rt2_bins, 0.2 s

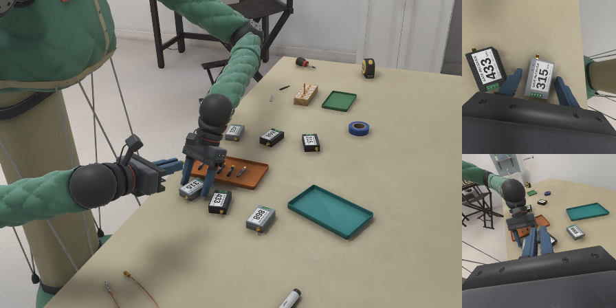R 517 -288 180, 40 88 -26, 91 -42 0, 8. L 493 -149 20, -20 -42 -88, -91 41 1, 66. Camera 949 -1106 767, -29 80 -53, 95 31 -5

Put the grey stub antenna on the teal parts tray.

0 128 128 128 129 128 128 255 128 128 128 128 128 128 102
